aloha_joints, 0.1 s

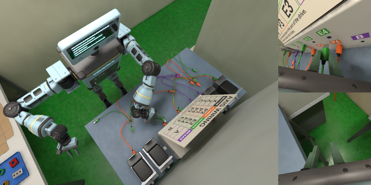R joints 110 97 -97 128 54 -63 62, 428 -499 140, 53 -21 -82, -37 -93 0, 31. L joints 119 -2 -129 79 53 -91 71, 624 110 102, 66 60 -46, 0 -61 -79, 21. Torso joints 441. Base. Camera 800 -163 1198, -37 23 -90, 64 76 -7
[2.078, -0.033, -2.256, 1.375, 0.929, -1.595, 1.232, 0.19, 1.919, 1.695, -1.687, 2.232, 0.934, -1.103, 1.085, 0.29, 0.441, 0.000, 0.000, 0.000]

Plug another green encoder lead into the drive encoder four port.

[2.073, -0.039, -2.255, 1.353, 0.929, -1.588, 1.220, 0.00, 1.919, 1.695, -1.687, 2.231, 0.934, -1.103, 1.085, 0.29, 0.441, 0.000, 0.000, 0.000]
